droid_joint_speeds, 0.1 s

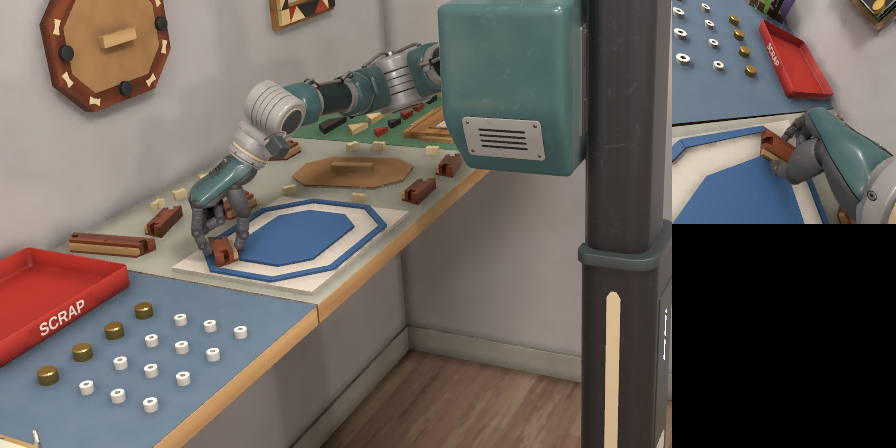R joints 66 18 -80 107 43 -68 42, 477 148 29, 2 1 -100, 70 72 2, 19, tips 16 23 125, 16 68 125, 6 45 62, -11 42 56, -22 42 51. Torso joints 677. Base. Camera -379 1159 577, 50 -78 -38, -86 -50 -9

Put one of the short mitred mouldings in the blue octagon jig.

[0.00, 0.00, 0.00, 0.00, 0.00, 0.00, 0.00, 0.96, -0.006, -0.038, 0.007, -0.008, 0.033, 0.011, 0.000, 0.000, 0.000, 0.000, 0.000, 0.000, 0.000, 0.000, 0.000, 0.000, 0.000, 0.000, 0.00]
